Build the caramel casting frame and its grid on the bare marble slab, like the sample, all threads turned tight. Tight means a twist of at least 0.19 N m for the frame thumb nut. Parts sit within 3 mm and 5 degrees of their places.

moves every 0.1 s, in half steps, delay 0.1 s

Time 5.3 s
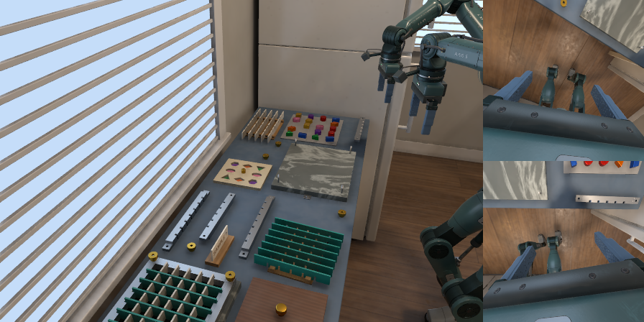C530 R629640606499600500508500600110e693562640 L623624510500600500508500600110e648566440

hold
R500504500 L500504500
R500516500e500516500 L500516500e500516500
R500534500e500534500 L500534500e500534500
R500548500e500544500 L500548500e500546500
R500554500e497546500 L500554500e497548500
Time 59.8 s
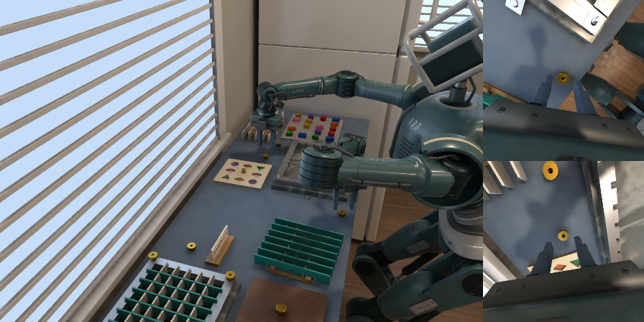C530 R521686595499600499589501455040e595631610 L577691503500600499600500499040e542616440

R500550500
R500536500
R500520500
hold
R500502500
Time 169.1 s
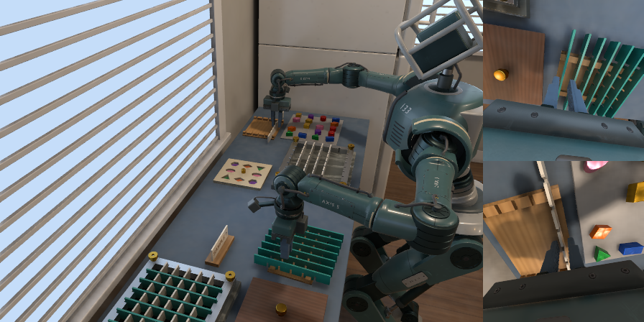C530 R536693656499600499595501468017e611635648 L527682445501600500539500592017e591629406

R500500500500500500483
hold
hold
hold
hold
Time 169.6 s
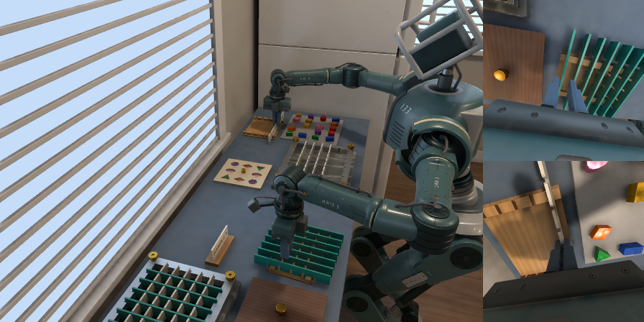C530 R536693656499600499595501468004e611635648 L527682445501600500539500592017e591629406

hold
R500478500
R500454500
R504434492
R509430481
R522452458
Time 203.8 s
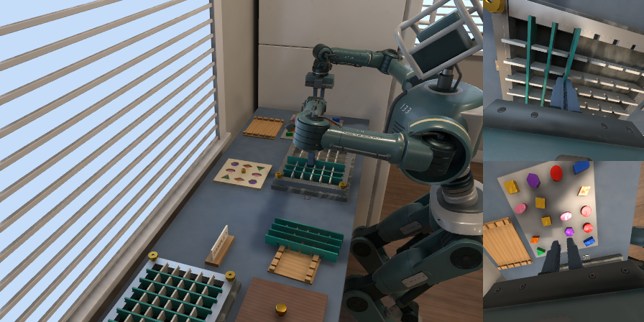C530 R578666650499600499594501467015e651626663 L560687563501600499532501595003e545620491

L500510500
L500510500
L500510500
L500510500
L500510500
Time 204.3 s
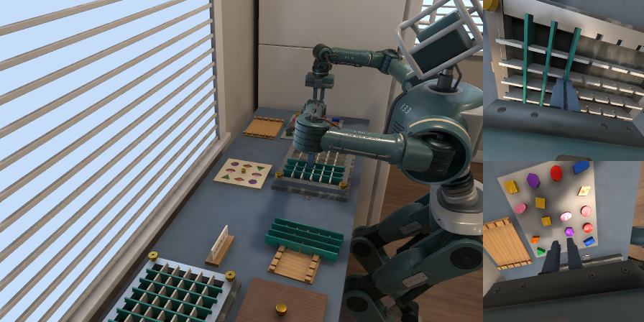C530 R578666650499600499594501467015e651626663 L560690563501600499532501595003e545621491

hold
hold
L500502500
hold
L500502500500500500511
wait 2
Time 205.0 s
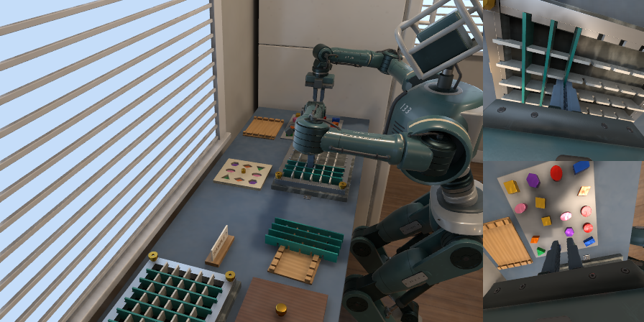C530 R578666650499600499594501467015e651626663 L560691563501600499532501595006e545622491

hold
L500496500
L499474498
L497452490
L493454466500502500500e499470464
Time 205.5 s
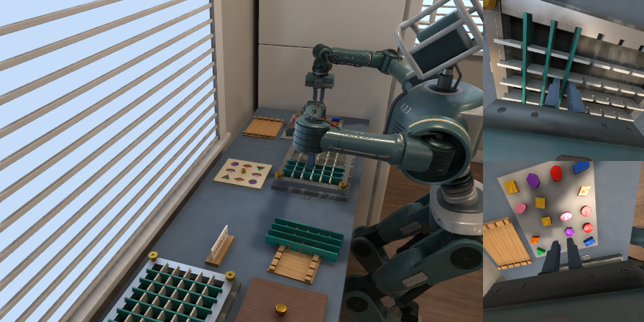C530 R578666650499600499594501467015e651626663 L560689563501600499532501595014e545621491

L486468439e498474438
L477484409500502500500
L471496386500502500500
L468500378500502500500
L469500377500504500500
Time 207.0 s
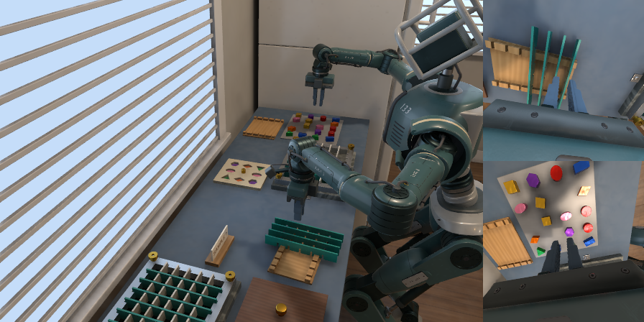C530 R578666650499600499594501467015e651626663 L539682478501600500538499593017e577626414

L484522440
L494522470
L497514490
hold
hold
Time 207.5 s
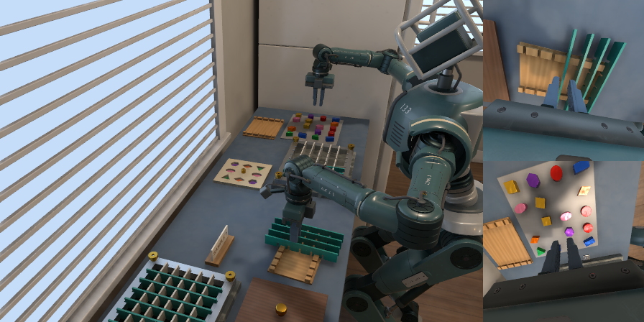C530 R578666650499600499594501467015e651626663 L535686464501600500540500592017e585628409

hold
L498506501
L498514501
L500528500
L500534500
L500530500
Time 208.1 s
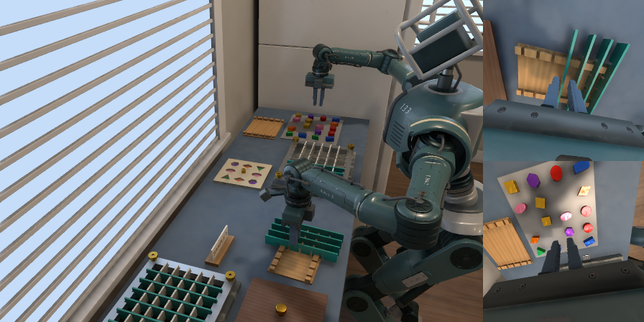C530 R578666650499600499594501467015e651626663 L535690464501600500540500592017e585629409

L500520500
L500510500
hold
hold
L500500500500500500483
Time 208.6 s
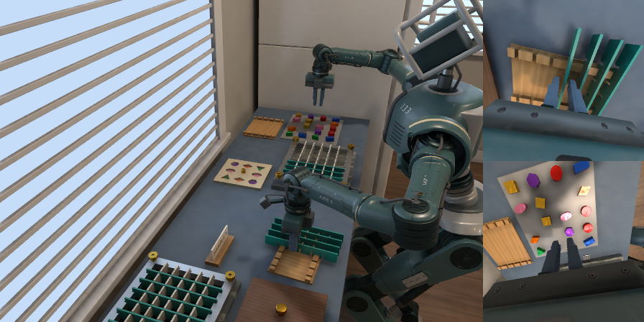C530 R578666650499600499594501467015e651626663 L535695464501600500540500592017e584629409

hold
hold
hold
hold
hold
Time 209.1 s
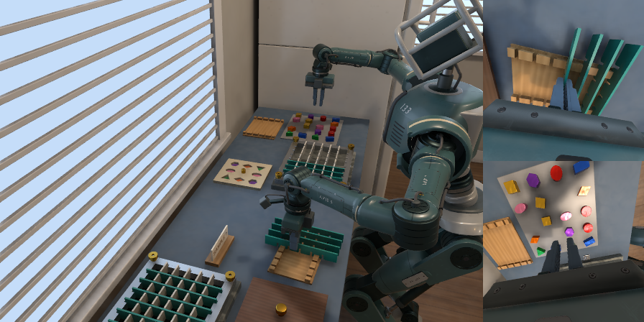C530 R578666650499600499594501467015e651626663 L535695464501600500540500592003e584629409

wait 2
L500476500
L501452502
L502430506
L504424517
Re499500498 L511446544500498500500e474480516
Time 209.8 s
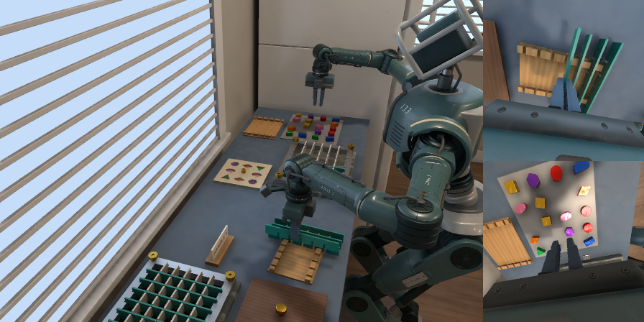C530 R578666650499600499594501467015e651626663 L535683465501600500539500592003e585628409

L519476572e458474527
L524494600500498500500e437476542
L529500617500496500500e424478556
L530502626e416478572
L531500627502498499500e416476586
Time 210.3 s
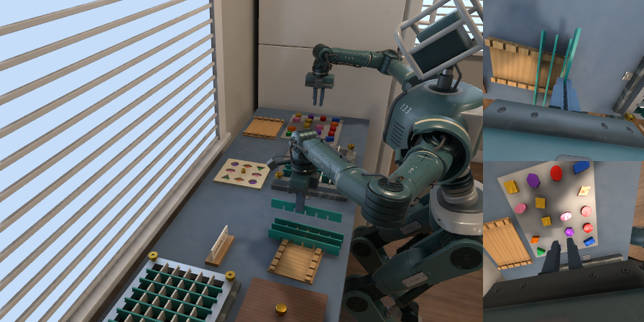C530 R578666650499600500594501467015e651627663 L542678489500600499537501593003e572622418

L531500627502496499500e420478595
L531500627502496499500e427478605
L531500627502496499500e436482614
L531500627e447484619
L530500626503496500500e459488622
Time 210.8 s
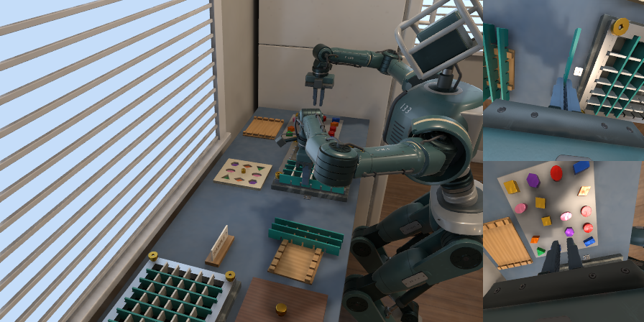C530 R578666650499600500594501467015e651627663 L550678522501600499534501594003e551616445

L531500627e471488628
L533500626500498500500
L532500625500496500500
L529502617
L525506605503498500500
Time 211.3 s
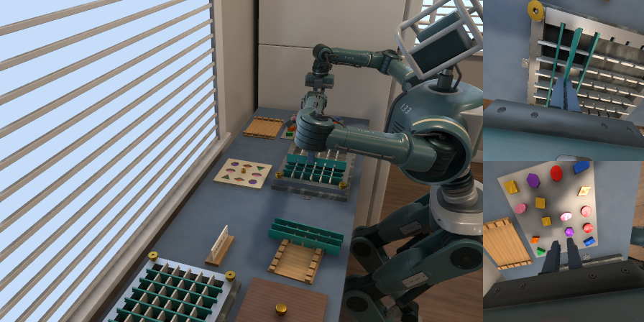C530 R578666650499600500594501467015e651627663 L559679556501600498531502595003e545614480

L517512579503498500500
L509518547
L502514520
hold
hold
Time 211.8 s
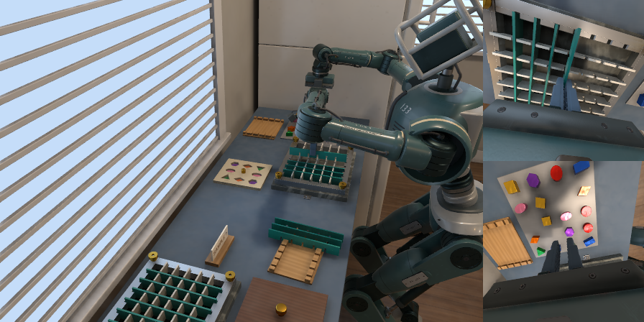C530 R578666650499600499594501467015e651627663 L563682571501600499530501595003e547617498

hold
hold
hold
hold
L499500498
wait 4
L501504502500502500500
L501508502500504500500
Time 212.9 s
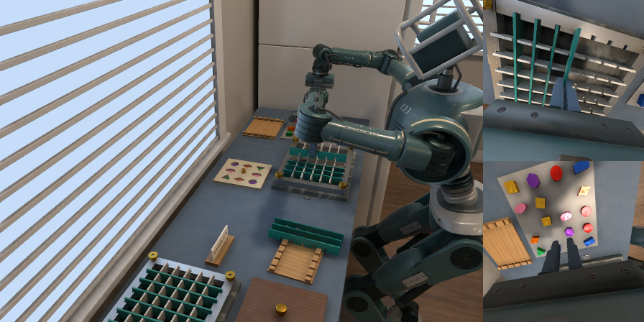C530 R578666650499600499594501467015e651627663 L562682570501600499530500595003e547617498

L500510500
L500510500
L500510500e501496502
L500510500
L500508500
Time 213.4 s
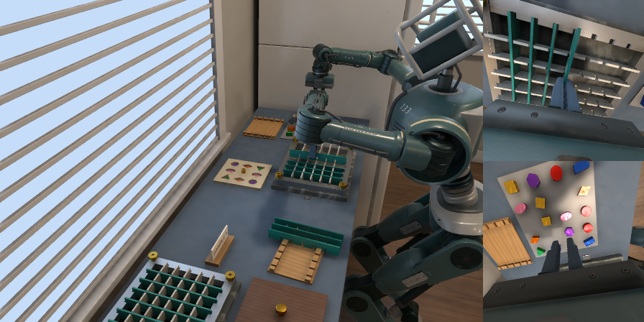C530 R578666650499600499594501467015e651627663 L563684570501600499532500595003e547618498

L500510500
L500510500
L500510500
L500510500
L500510500
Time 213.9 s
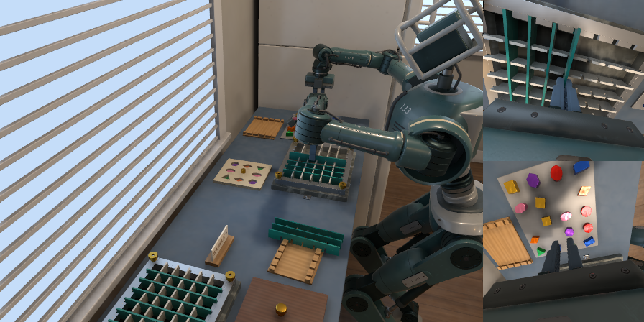C530 R578666650499600499594501467015e651627663 L563687570501600499532500595003e547619498

L500510500
L500510500
L500510500
L500510500
L500510500
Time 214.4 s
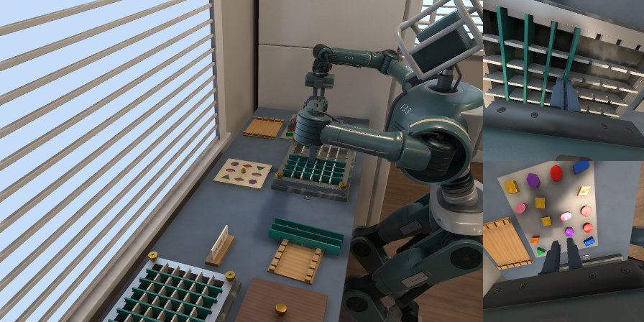C530 R578666650499600499594501467015e651627663 L563690570501600499532500595003e547620499

L500508500
hold
hold
L500502500500500500511
hold
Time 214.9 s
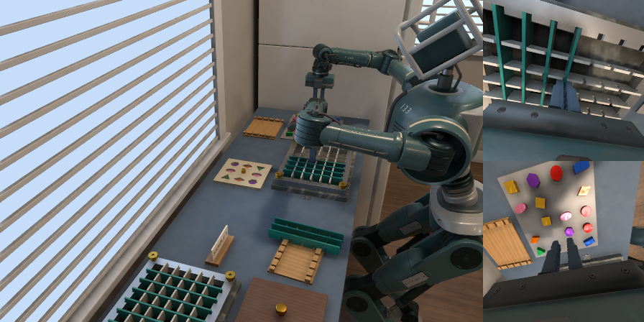C530 R578666650499600499594501467015e651627663 L563691570500600499532500595003e547621499

hold
hold
L499486498
L499462496
L495450479
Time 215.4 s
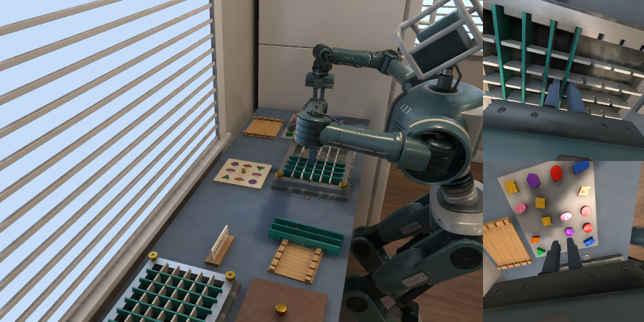C530 R578666650499600499594501467015e651627663 L563690570501600499532500595014e546621499

L488460452
L481476421500502500500
L475492395e491490396
L470498382499504498500e498492379
L469500377e508496372
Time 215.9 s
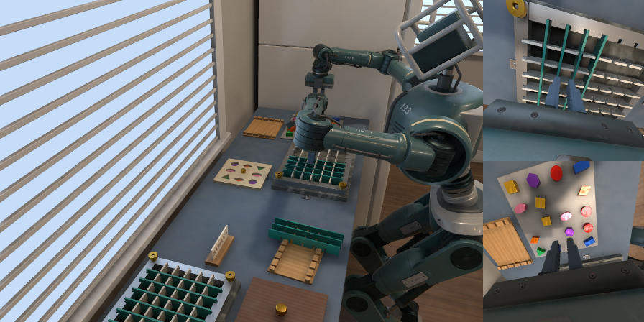C530 R578666650499600499594501467015e651627663 L559682555500600500533500594014e544616482

L471502376500502500500
L470502374498502501500
L470500374497504500503
L468500375
L468500375500502500500e566512385
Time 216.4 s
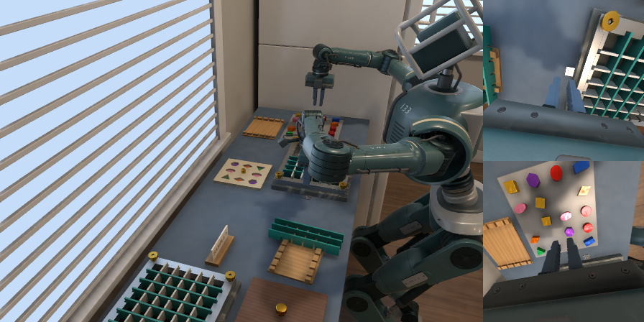C530 R578666650499600499594501467015e651627663 L551682521501600500536500593017e550618447

L470500374500504500500e574512396
L471500376
L471500376497502500500
L472506380497502500500
L474512394
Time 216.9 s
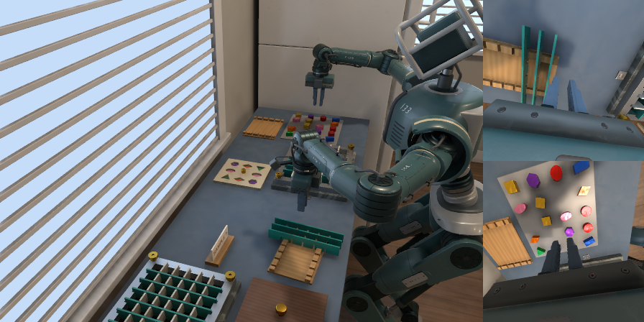C530 R578666650499600499594501467015e651627663 L542682488501600500538499593017e570623419

L479518419498502501500
L488522455
L493518480
hold
hold
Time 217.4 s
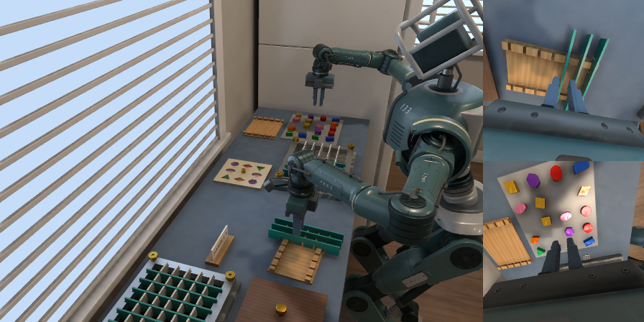C530 R578666650499600499594501467015e651627663 L538686470501600500540500592017e582627410

hold
L500500500
L500502500
L501508502
L501516502
L500526500
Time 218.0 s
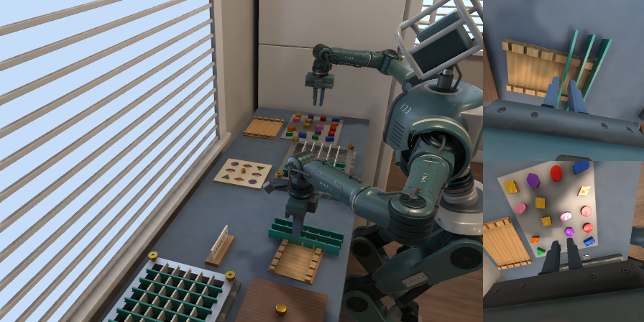C530 R578666650499600499594501467015e651627663 L538687470501600499539500592017e582627410

L500534500
L500530500
L500522500
hold
hold
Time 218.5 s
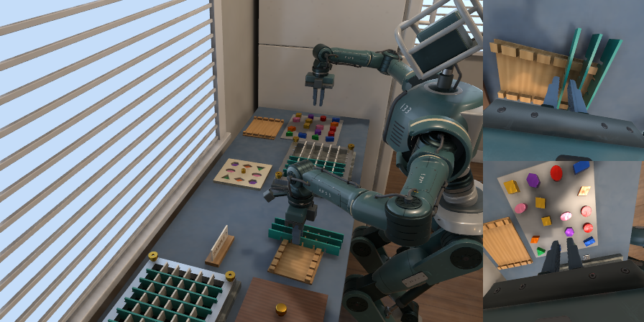C530 R578666650499600499594501467015e651627663 L538694470501600499539500592017e581628411

L500500500
L500500500500500500483
hold
hold
hold
hold
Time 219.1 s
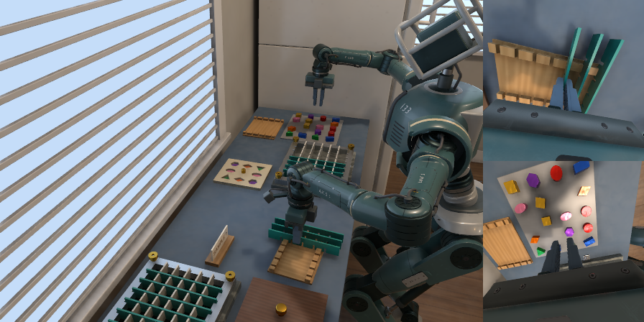C530 R578666650499600499594501467015e651627663 L538695470501600499539500592004e581628411

hold
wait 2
L500478500
L501452502
L502430506
L504422517
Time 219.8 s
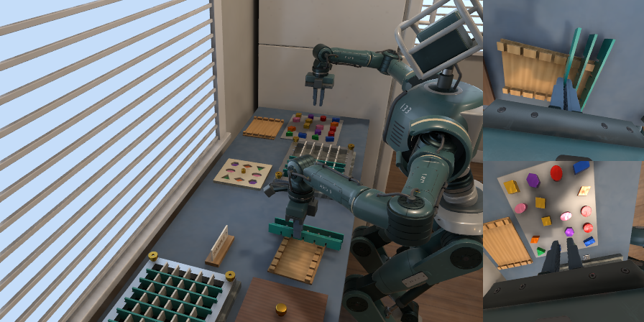C530 R578666650499600499594501467015e651627663 L538688471501600500539500592003e582628410

L511444544e472478520
L518476573500498500500e451472535
L523496601500496500500
L528500620
L531502627502498499500
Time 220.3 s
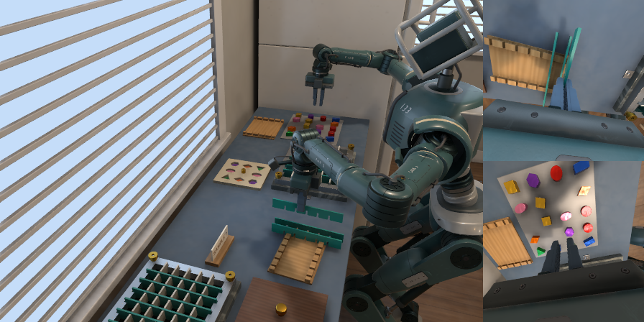C530 R578666650499600500594501467015e651627663 L542678488500600499538501593003e572622417

L532502629502496499500e418474599
L532500629e425474609
L532498629502496499500e435478617
L531500627e446486624
L530500628503496500500e458488628
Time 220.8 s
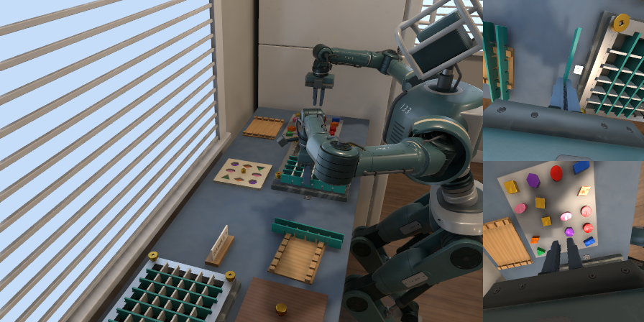C530 R578666650499600500594501467015e651627663 L551678522501600499535501594003e552615445

L530500628e470490631
L531500627500498500500e482492630
L531500627500496500500
L530500626
L528502620503498500500
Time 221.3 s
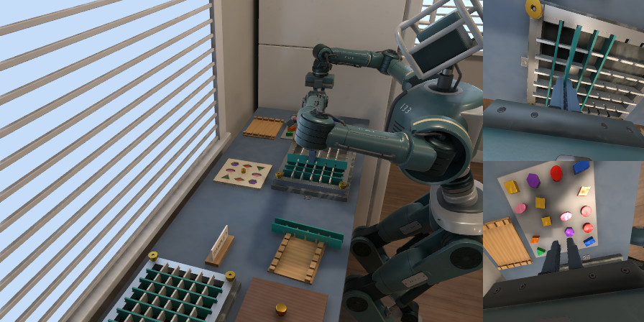C530 R578666650499600500594501467015e651627663 L560678556501600498532502595003e545613481

L523506606503498500500
L517512579e520508577
L509518550
L502512523503498500500
L499506506
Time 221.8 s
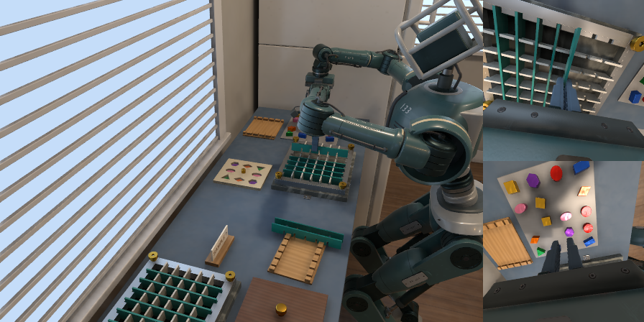C530 R578666650499600499594501467015e651627663 L565681578501600499531501595003e549616505

L497500500500500500500
hold
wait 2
L500502500
L500506500500502500500
L500510500
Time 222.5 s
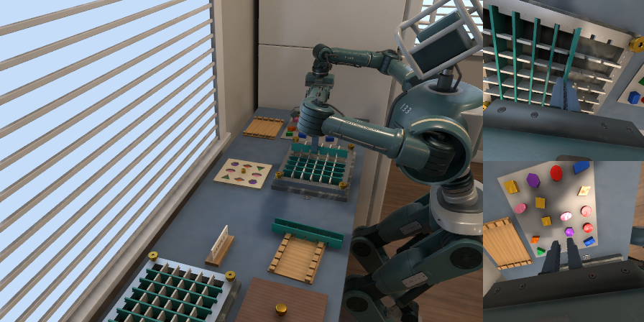C530 R578666650499600499594501467015e651627663 L565682578501600499531501595003e550616506

L500510500500502500500
L500510500
L500510500
L500512500
L500510500
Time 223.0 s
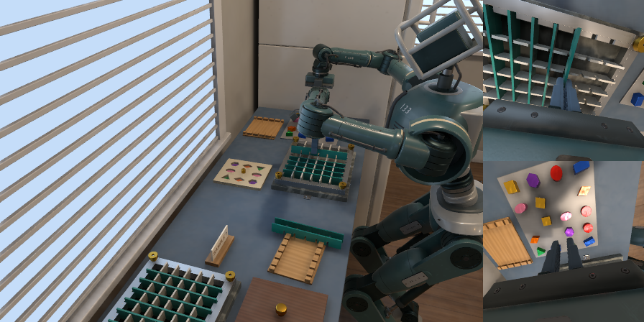C530 R578666650499600499594501467015e651627663 L565684578501600499532501595003e549618506

L500510500
L500510500
L500510500
L500510500
L500510500
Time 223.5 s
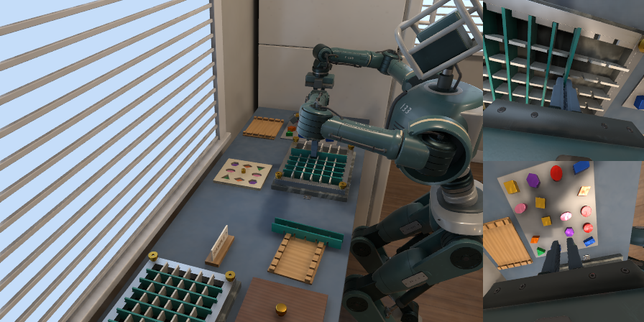C530 R578666650499600499594501467015e651627663 L565687578501600499532501595003e549619506

L500510500
L500510500
L500510500
L500510500
L500510500
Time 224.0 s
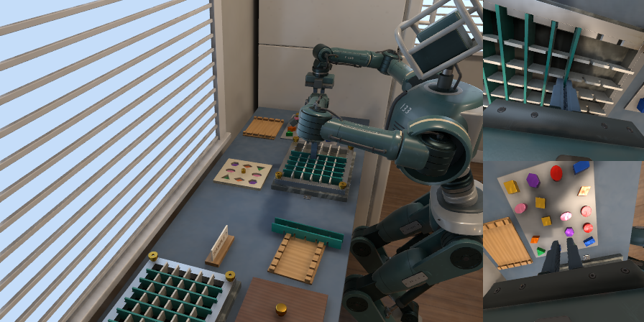C530 R578666650499600499594501467015e651627663 L565690578501600499532501595003e549621506

hold
hold
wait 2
L500502500500500500511
hold
hold
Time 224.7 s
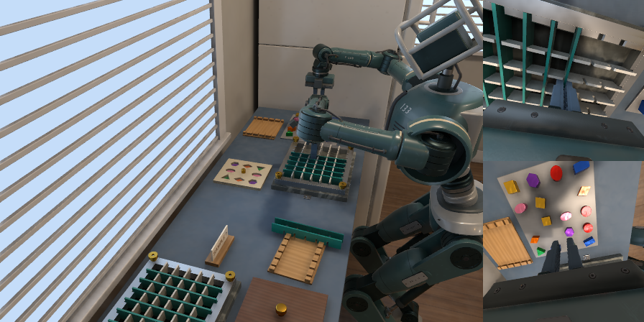C530 R578666650499600499594501467015e651627663 L565691578500600499532501595006e549622506

hold
L500486497
L499460496
L495450479e495468476
L488460452e489468454
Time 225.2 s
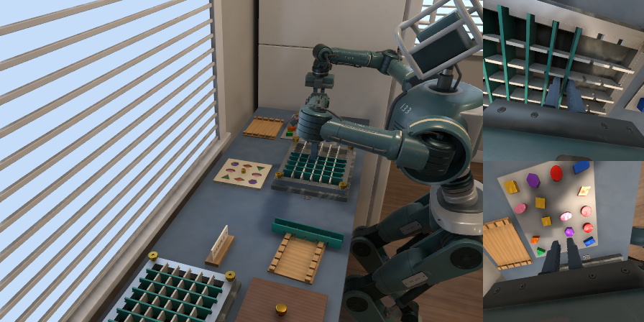C530 R578666650499600499594501467015e651627663 L565688577500600499532500595014e549620506

L481478421500502500500
L474492394500504500500
L471498379
L470500374499502498500e495496371
L470500374499504498500e506498371
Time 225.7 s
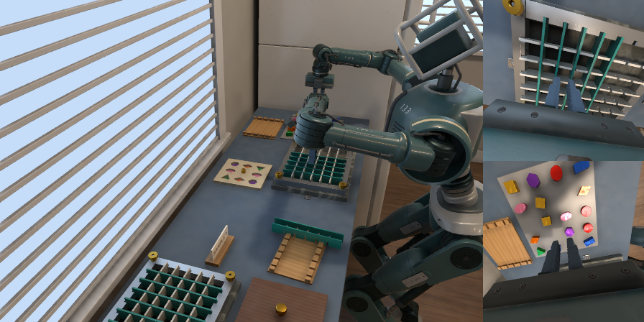C530 R578666650499600499594501467015e651627663 L560682555500600500533500594014e545615483

L470500374e518500370
L470502374498502501503e530506369
L470502374498502501500e542510372
L470502374497504500500e553514377
L470500374e565514383
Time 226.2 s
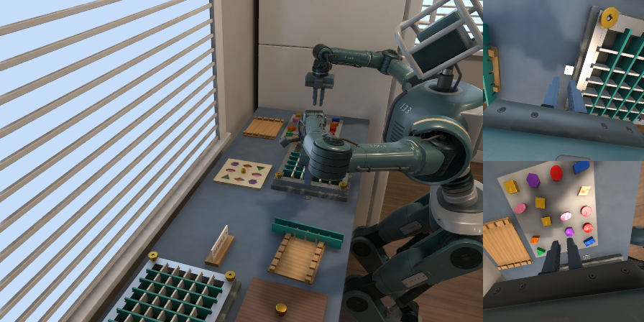C530 R578666650499600499594501467015e651627663 L552682522500600500536500593017e550616447

L469500373499502498500
L470500374499504498500
L472504380
L475512392498502501500
L478518417
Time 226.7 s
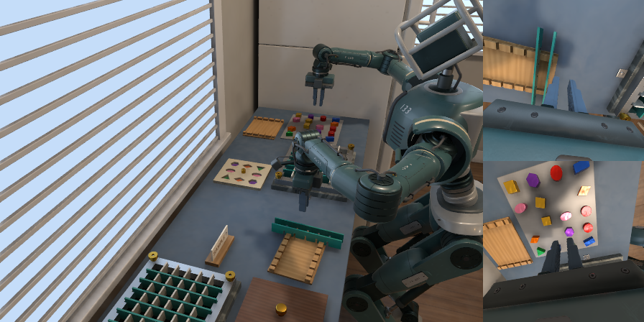C530 R578666650499600499594501467015e651627663 L544682489502600500539499592017e570622419

L488522452
L493518480
L498510494
L499502498
hold
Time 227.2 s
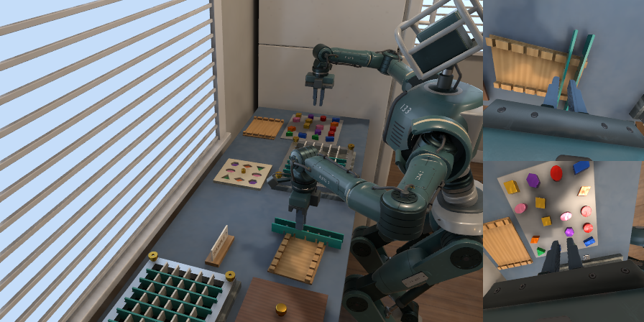C530 R578666650499600499594501467015e651627663 L541687477501600500539500592017e579626412

hold
L500506503
L500516503
L500528500
L500534500
L500530500
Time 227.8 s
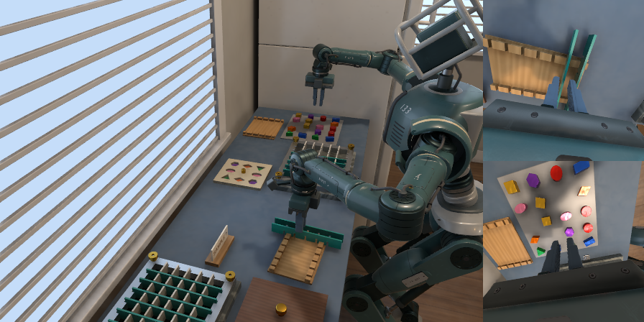C530 R578666650499600499594501467015e651627663 L541690477501600499539500592017e578627413

L500520500
L500510500
hold
hold
L500500500500500500483
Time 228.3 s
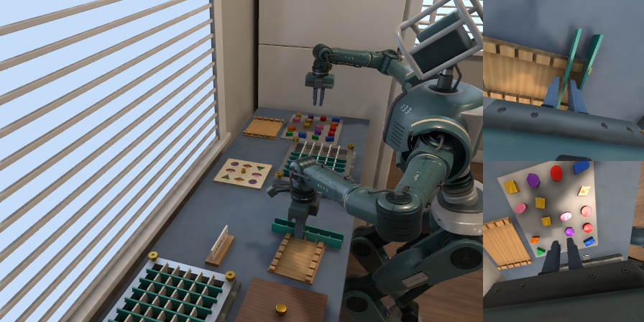C530 R578666650499600499594501467015e651627663 L541695477501600500539500592017e578627413

hold
hold
hold
hold
hold
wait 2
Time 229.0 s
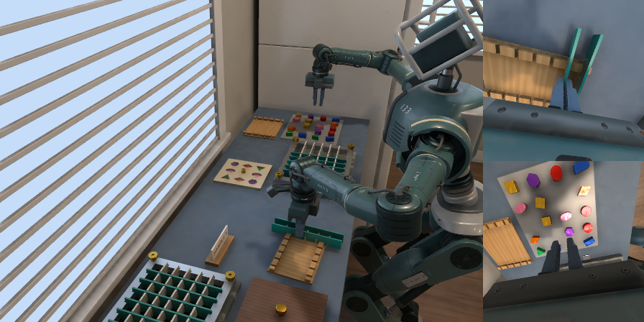C530 R578666650499600499594501467015e651627663 L541695477501600500539500592003e578627413

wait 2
L500476500
L501450502
L502430506e501480502
L504424517
L511446546
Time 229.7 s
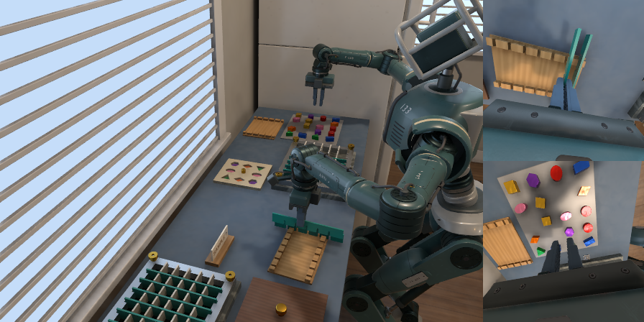C530 R578666650499600499594501467015e651627663 L541683478501600500539500592003e578625413

L517478576
L524496603500498500500
L529500621500496500500e418470582
L531500627e418468599
L530500628502496499500e425474612
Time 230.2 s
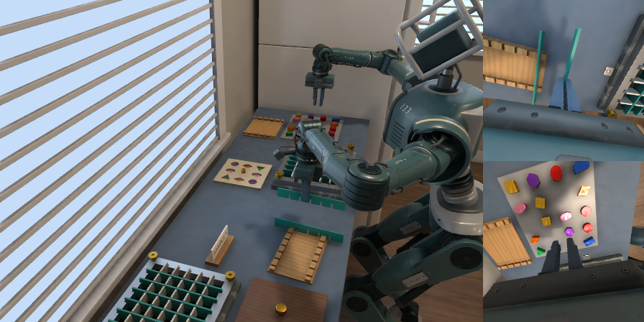C530 R578666650499600500594501467015e651627663 L547678502501600498537501593003e563619427

L530500628e435480619
L531500630503496500500e446482629
L531500630e459484629
L530500628503496500500
L530500628
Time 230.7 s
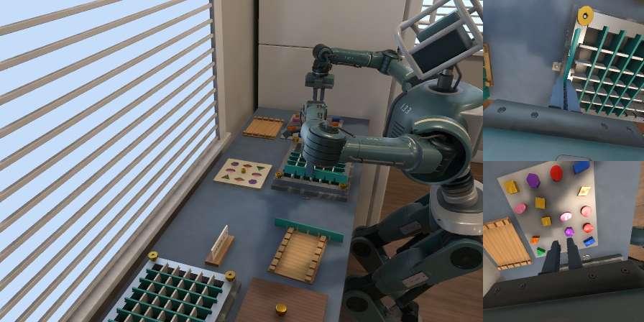C530 R578666650499600500594501467015e651627663 L555678536501600499535501594003e547613460

L531500630500498500500
L531500630500496500500
L528500627e520500628
L525502619503498500500
L523506609503498500500
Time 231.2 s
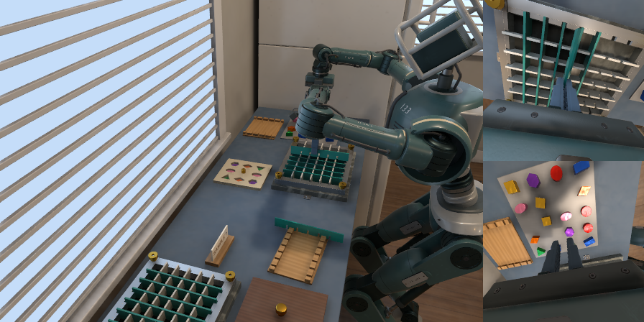C530 R578666650499600500594501467015e651627663 L564679570501600498532501595003e547613496

L517514579
L507518549501498502500
L500512524
hold
hold
